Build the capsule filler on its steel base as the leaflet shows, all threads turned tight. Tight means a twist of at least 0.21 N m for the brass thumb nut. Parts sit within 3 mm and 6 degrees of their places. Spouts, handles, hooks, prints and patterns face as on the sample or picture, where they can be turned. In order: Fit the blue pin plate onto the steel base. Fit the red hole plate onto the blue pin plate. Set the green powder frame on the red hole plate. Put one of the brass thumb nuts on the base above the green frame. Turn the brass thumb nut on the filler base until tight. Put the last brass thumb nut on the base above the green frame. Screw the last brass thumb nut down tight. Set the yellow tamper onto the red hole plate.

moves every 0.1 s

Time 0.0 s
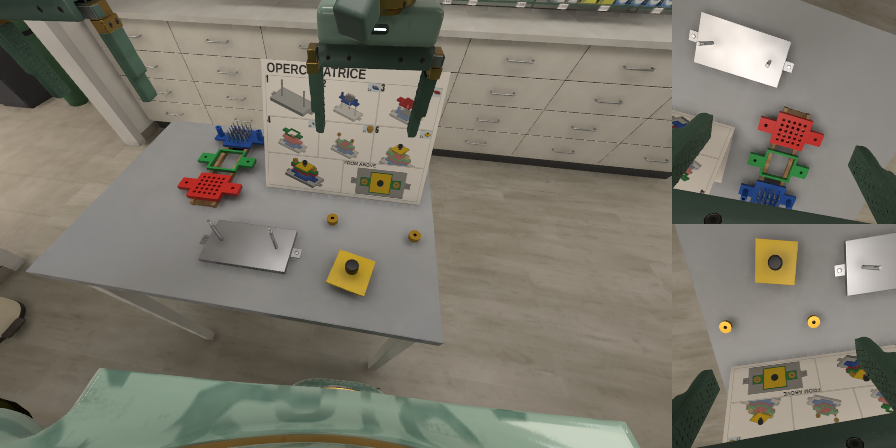C554 R509548323500600500400500509110e575495290 L425540331500600500400500509110e380508279

L500499499
B500502499
R500499499 B500506495
B500512489
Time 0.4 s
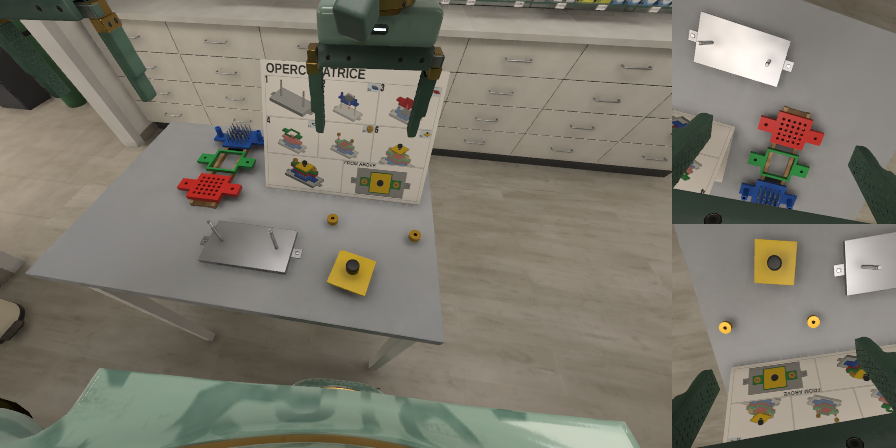C554 R509548323500600500400500509110e575495291 L425539331500600500400500509110e380508279

B500519483
B500525478
B500531474
B500536470
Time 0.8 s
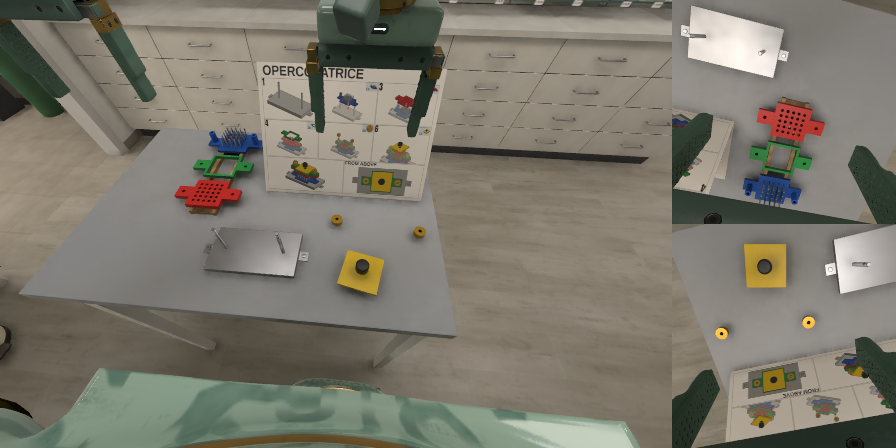C554 R509548323500600500400500509110e576495291 L425539331500600500400500509110e381508278

B500540466
B501544462
L500500500 B501547459
B501550457
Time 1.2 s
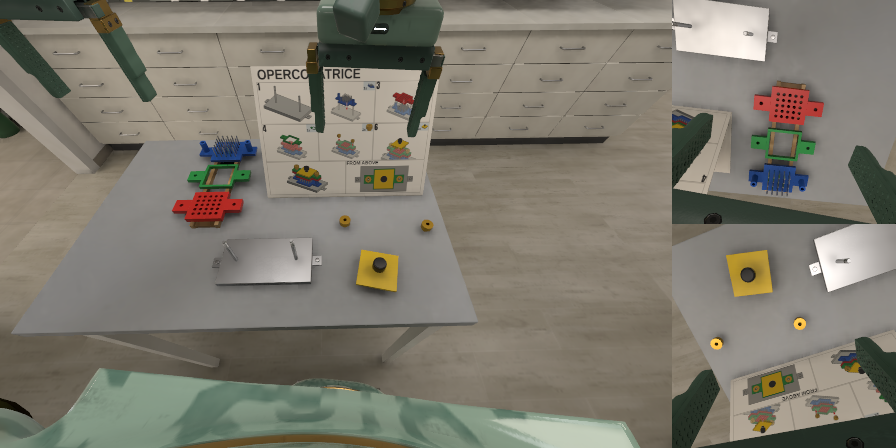C554 R509548323500600500400500509110e576495292 L425540331500600500400500509110e381508277

B501552455
B501553454
B501554453
B501554454
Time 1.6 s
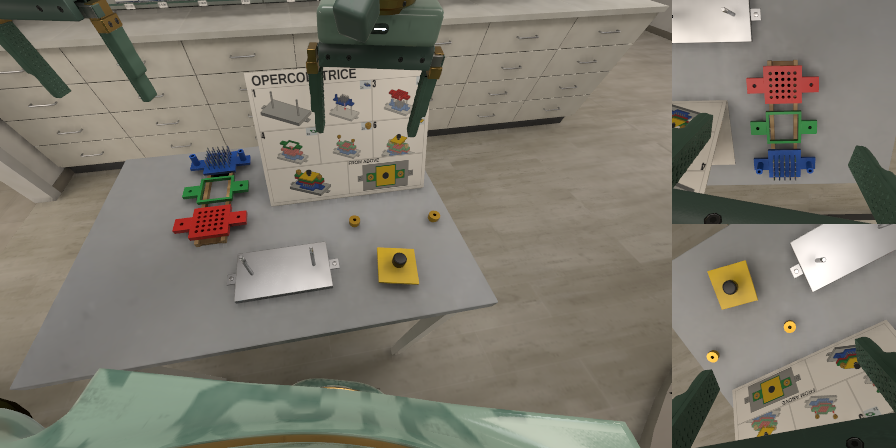C554 R509548323500600500400500509110e576495292 L425540331500600500400500509110e381508277

B501553455
B501551457
B501548458
B501545461
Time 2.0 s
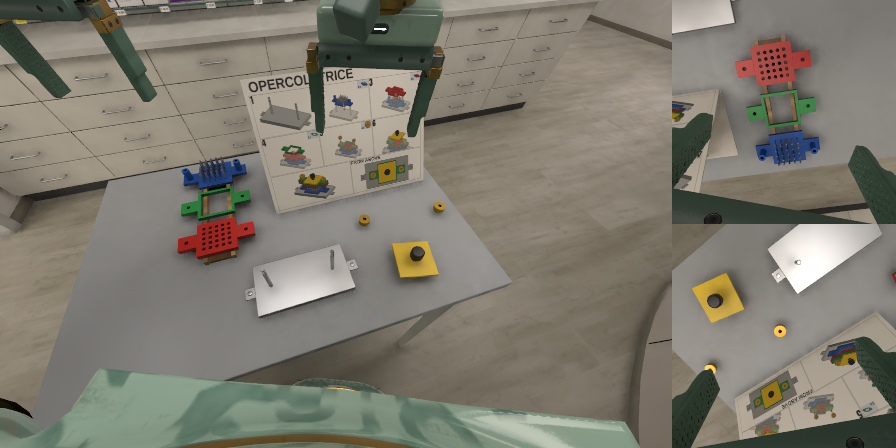C554 R509548323500600500400500509110e576495291 L425540331500600500400500509110e381508277

B501541465
B500537469
B500532473
B500526477
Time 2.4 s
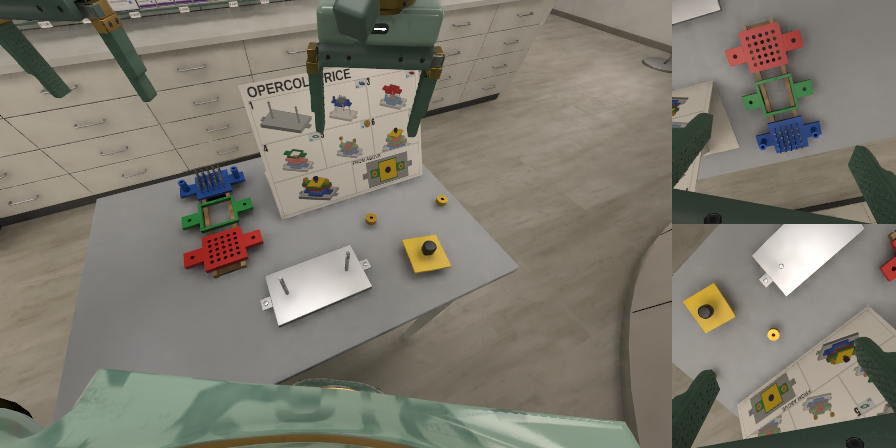C554 R509548323500600500400500509110e576495291 L425540331500600500400500509110e381508278

B500520482
B500515487
B500508493
hold
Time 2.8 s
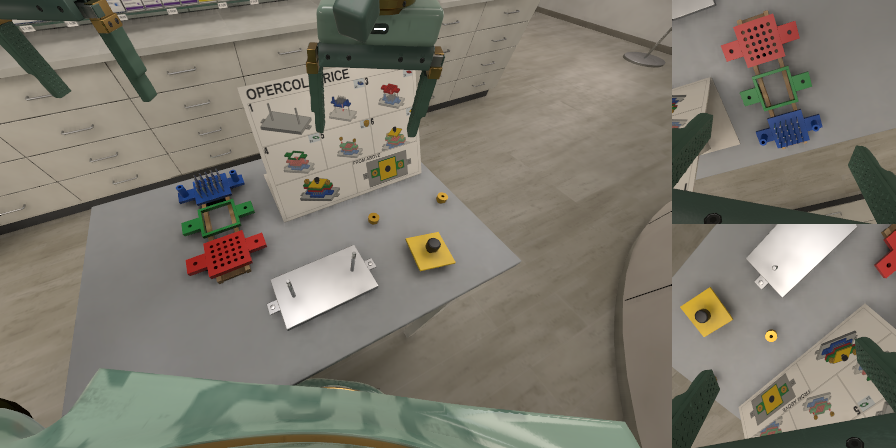C554 R509548323501600500400500509110e575495290 L425540331500600500400500509110e380508279

hold
hold
hold
hold
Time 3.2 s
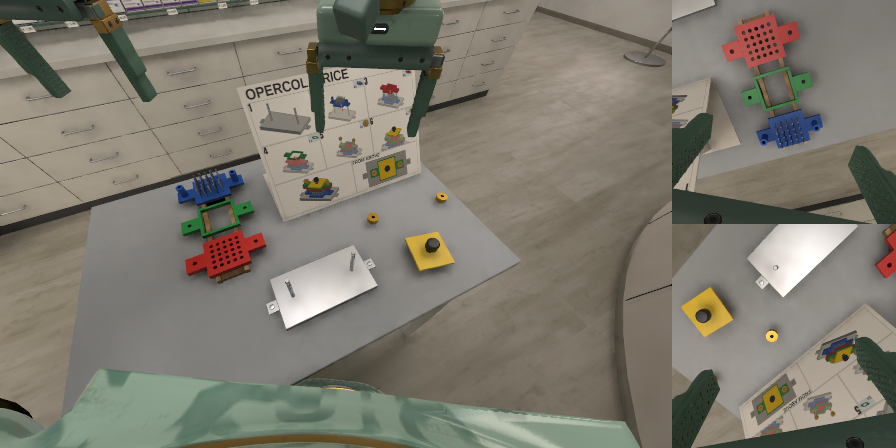C554 R509548323500600500400500509110e575495290 L425540331500600500400500509110e380508279

R505504502500502500500 L499502503500503500500
R512511506500506500491 L498505507500507500500
R520519511500510500500 L497510513500511500500
R526526515500513500485 L495514517500515500500
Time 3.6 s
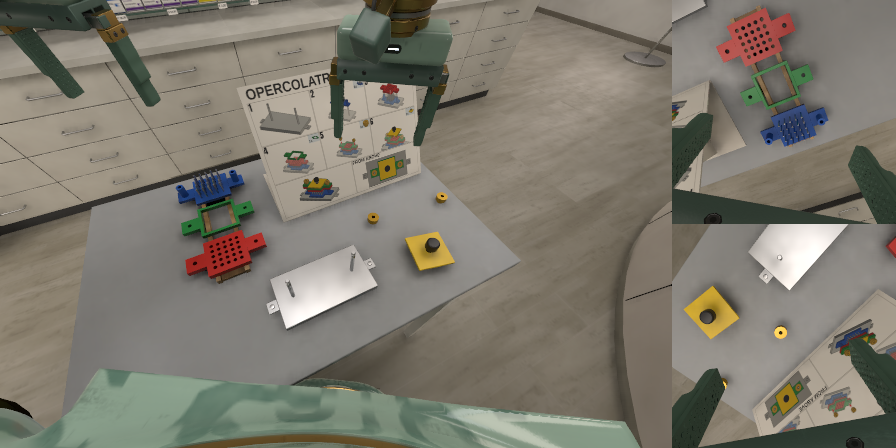C554 R516554326500600500402500520093e578498291 L424543335500600499402500522110e380510281

R530530517500515500500 L494516520500517500500
R533532518500516500493 L494516521501518500500
R534532518500516500500 L495516520501519500500
R534532518500517500492 L494516520500519500500
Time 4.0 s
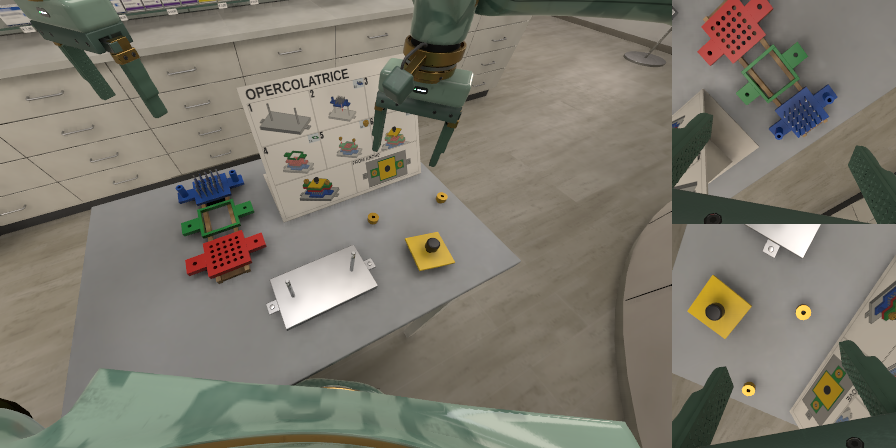C554 R530568334500600500410500543078e588507292 L422550345500600499412501548110e382516287

R533532518500517500500 L494516521500518500500
R533532518500516500493 L494517521501518501500
R533532519501516500500 L494518521501519501500
R534532519501517500492 L494520521500519500500
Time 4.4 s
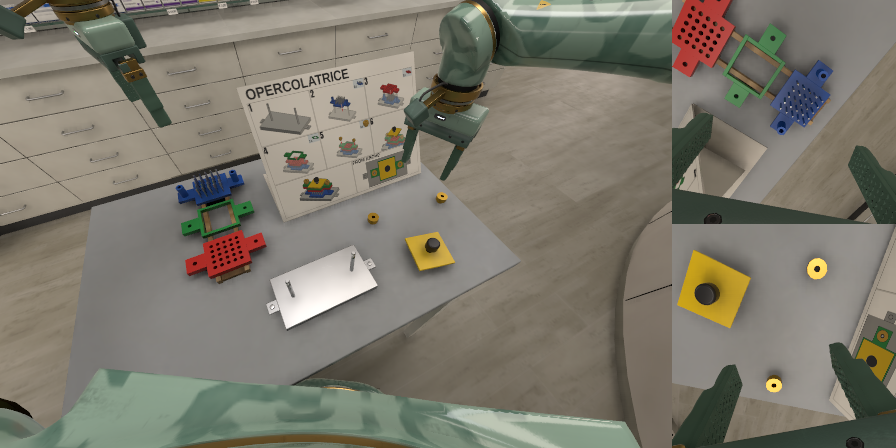C554 R543581342500600500422500562072e595516291 L419557353500600499427500569110e386522292

R533533518500517499500 L494524521500518500500
R533533518500516499493 L494529521501518500497
R532531518501516500500 L494537519501518500500
R532530517501516500495 L495544517501516500496
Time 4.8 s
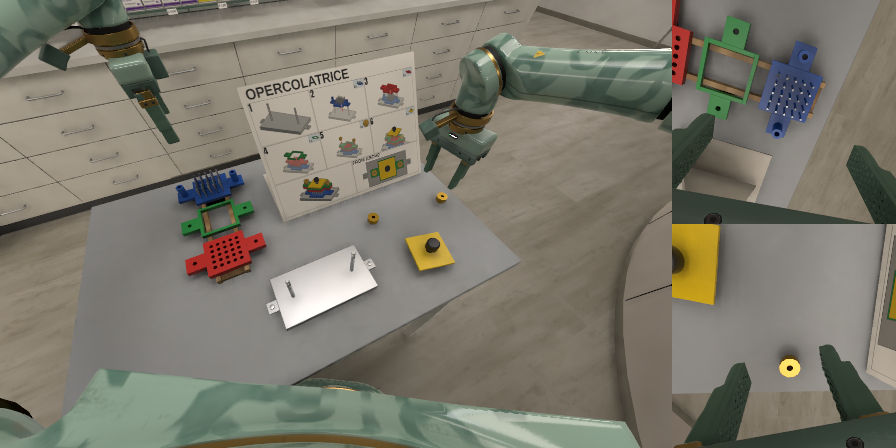C554 R560598351500600500442500582051e599525291 L416573363500600499452501588103e390532297

R528527515500514500500 L496549512501510500500
R522521512500511500500 L498551506501505500500
R515514508501508500500 L499546502
R510509505501505499500 L500538500501501500497
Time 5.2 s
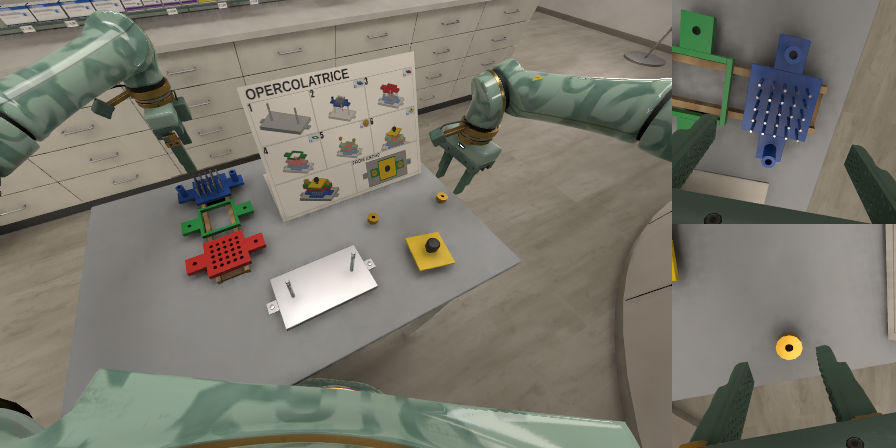C554 R568606355499600500455500589052e599532292 L416592366500600499459501591103e392543298

R506504503 L500527499
R501501500500500500500 L500517500
L500508500
hold
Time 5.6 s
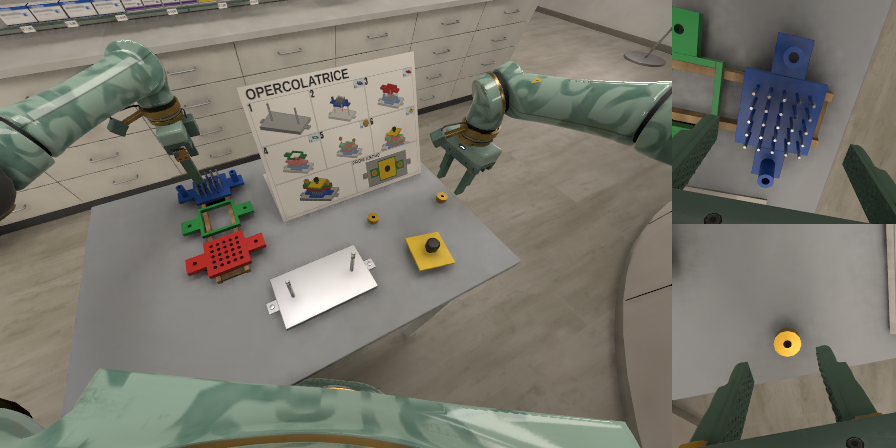C554 R569607356500600500456500590052e599533292 L416601366500600500459500591100e392548297

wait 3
R500499500
L500498499
hold
hold
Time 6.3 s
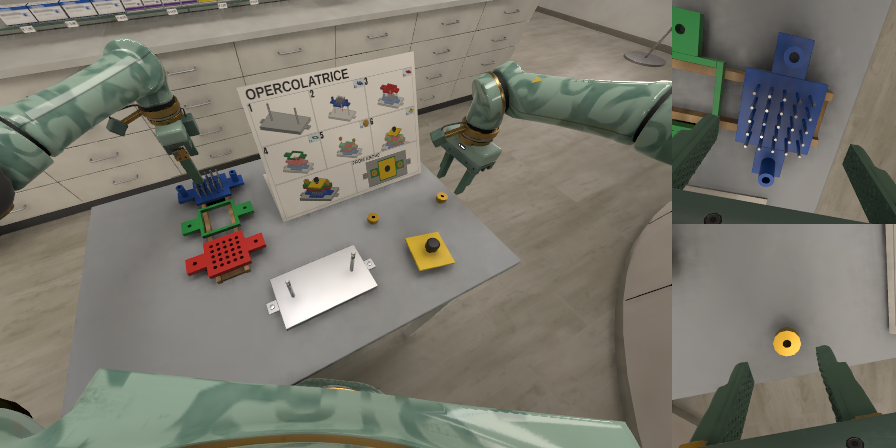C554 R569607356500600500456500590052e599533292 L416601366500600500459500591100e392548297

hold
L502506499
L503514499500499500500
L504524499
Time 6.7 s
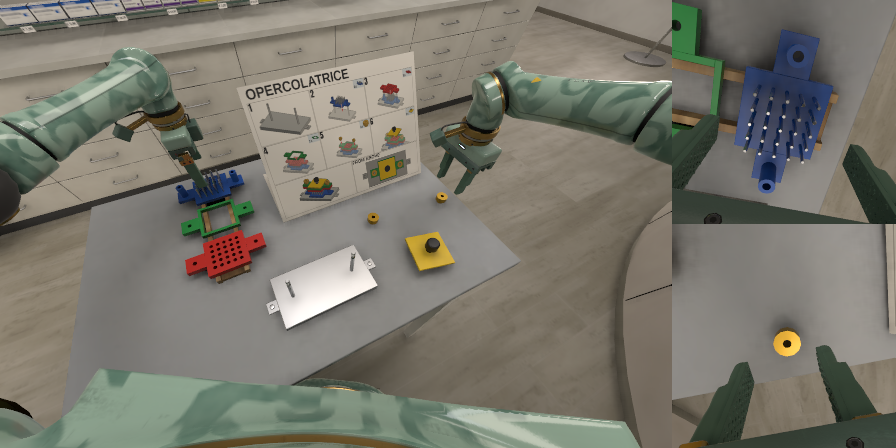C554 R569607356500600500456500590052e599533292 L416605366500600500458500591100e392549297

L503531499
L502530499
L501523499
R500499499 L500516499
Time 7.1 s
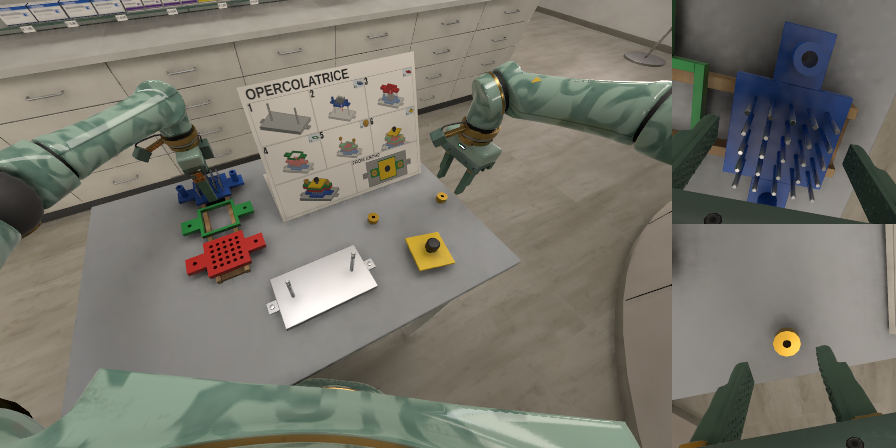C554 R569607356500600500456500590052e599533292 L417617366500600500458500591100e394555297

L500511499
L500505500
hold
hold
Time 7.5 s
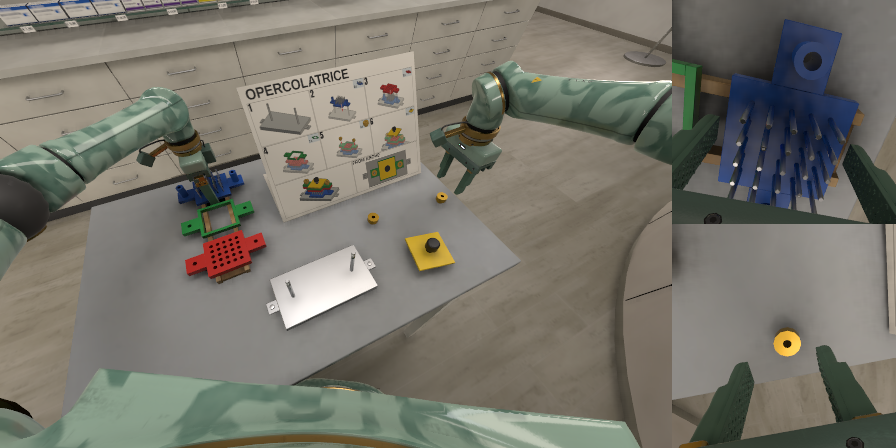C554 R569607356500600500456500590052e599533292 L417619366500600500458500591100e395556297

L500499499500500500476
hold
hold
hold
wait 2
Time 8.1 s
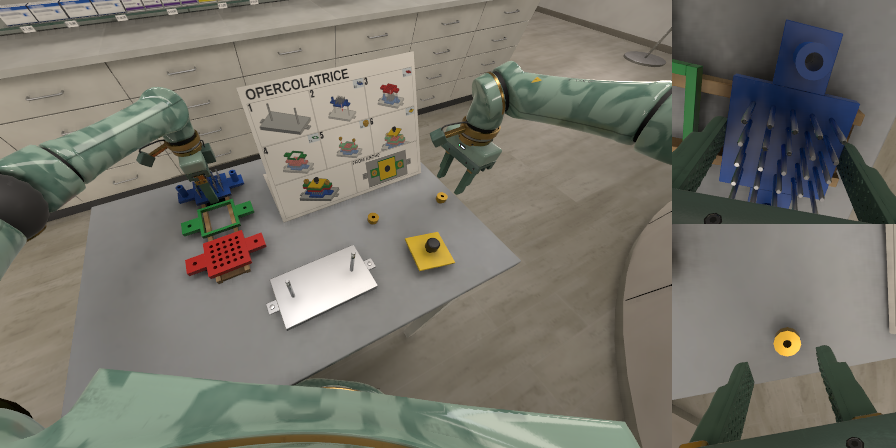C554 R569607356500600500456500590052e599533292 L417619366500600500458500591088e394556297

L500492499
L500482499
L501468498
L502456496
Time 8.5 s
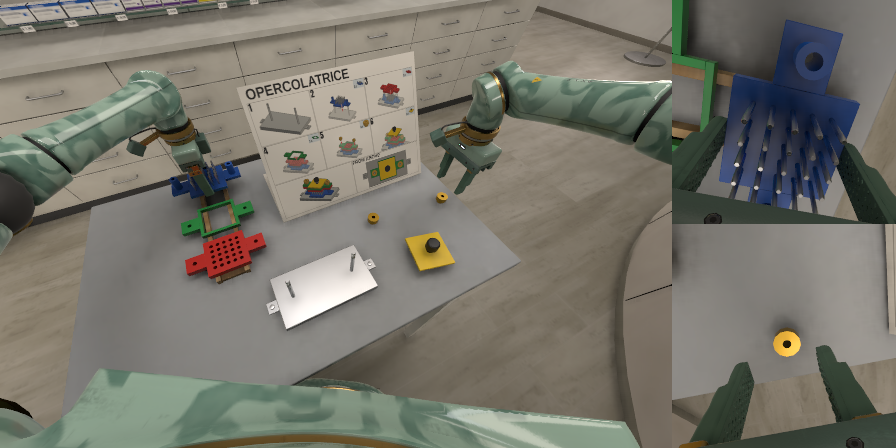C554 R569607356500600500456500590052e599533292 L418610365500600500458500591088e393553297

L505451490
L510453483
L514461473
L519471464
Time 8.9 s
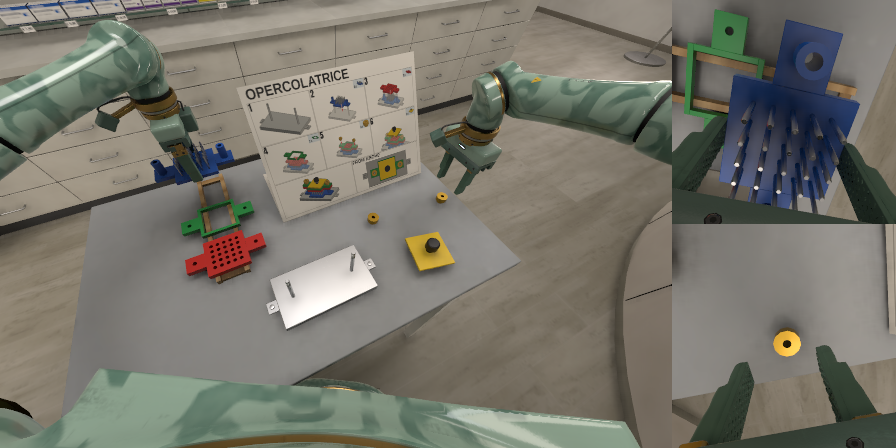C554 R569607356500600500456500590052e599533292 L422592356500600501458499591088e387544294

L525481459
L531489459499500500500
L535494462
L539497464
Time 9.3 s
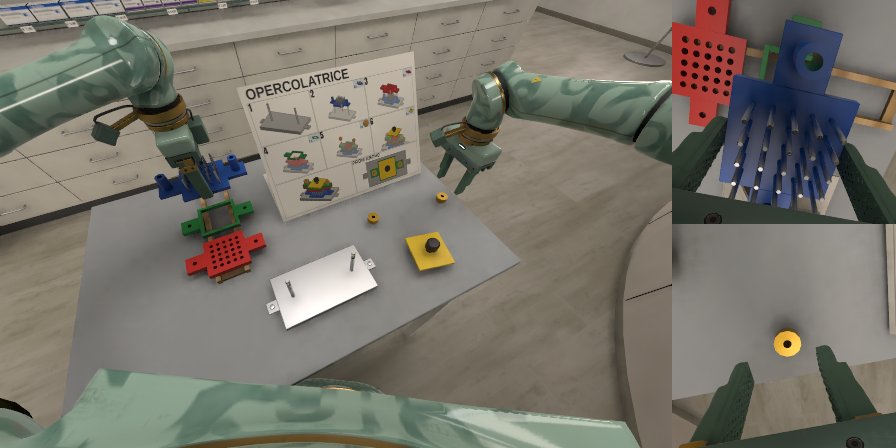C554 R569607356500600500456500590052e599533292 L436587339500600500458500591088e382541290

L541499466
L543500468500500500500
L544501469
L545502470
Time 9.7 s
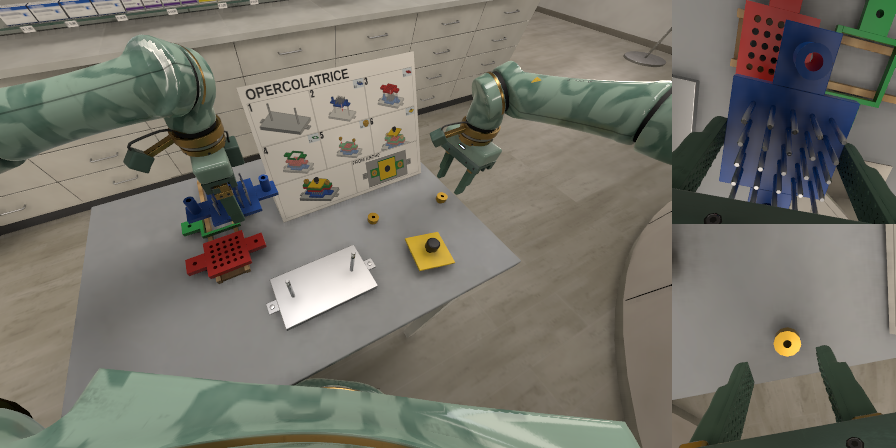C554 R569607356500600500456500590052e599533292 L452588327499600501458499591088e387539295

L545502470
L544503470
L545503470
L545502471500501499500
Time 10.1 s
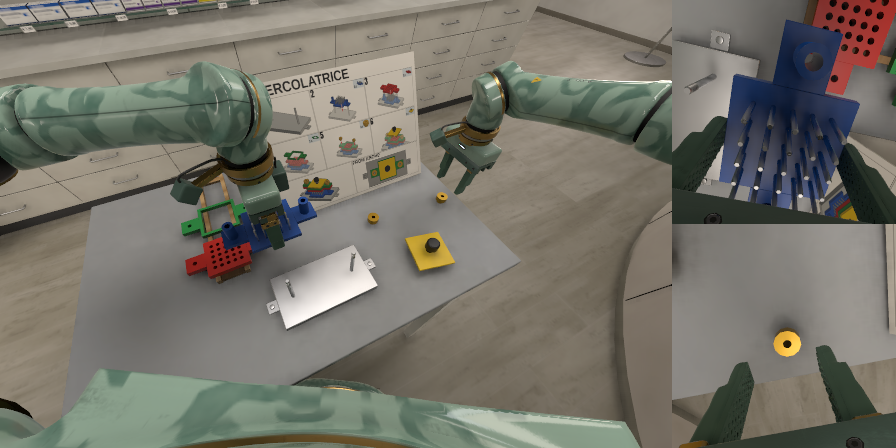C554 R569607356500600500456500590052e599533292 L471590313499600500458500591088e399538304

L544502471e540500520
L542502472e542500518
L537504475e538500514
L529506480e532502509
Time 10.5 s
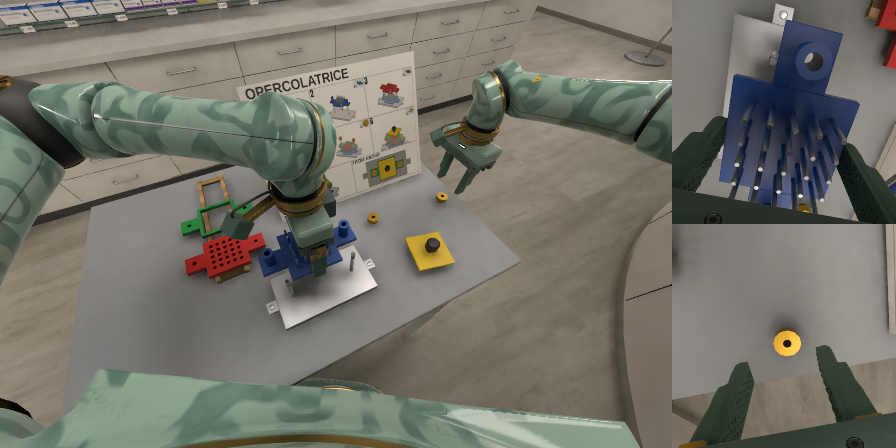C554 R569607356500600500456500590052e599533292 L488591301500600500459500591088e416537311

L517509488e520507504
L508510495
L502506498
hold
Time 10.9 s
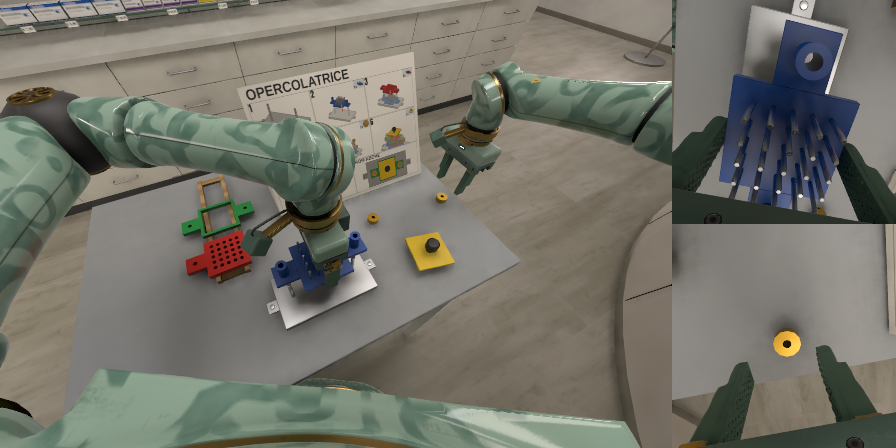C554 R569607356500600500456500590052e599533292 L493595298500600500459500591088e422541312

hold
hold
L500503499
L501506499
L501507498
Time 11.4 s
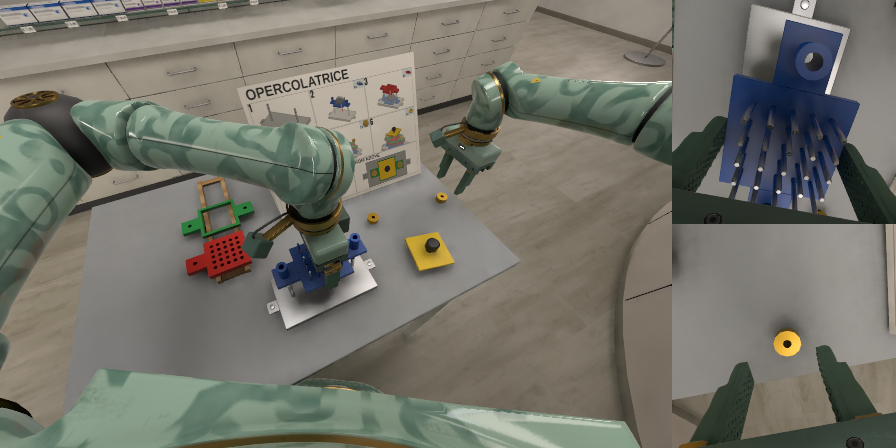C554 R569607356500600500456500590052e599533292 L493597298500600500459500591088e422542312

L500507498500499500500
L500507499
L500507500
L500509500
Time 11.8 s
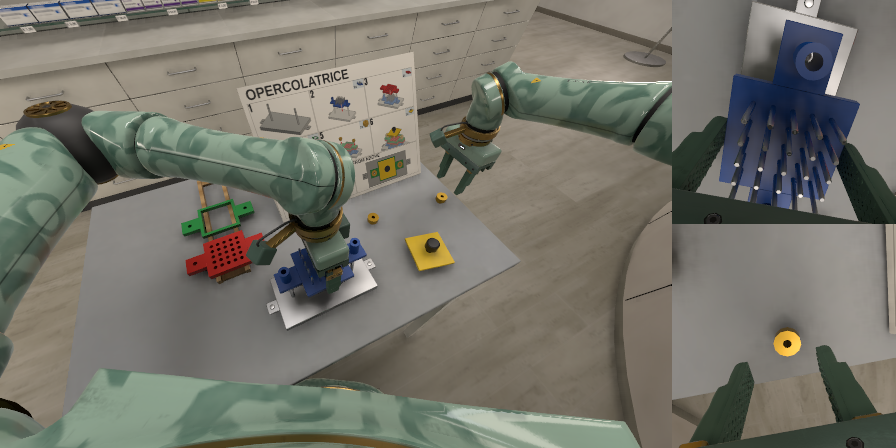C554 R569607356500600500456500590052e599533292 L494601298500600500458500591088e422545312

L500510500
L500509500
L500507500
L500504499
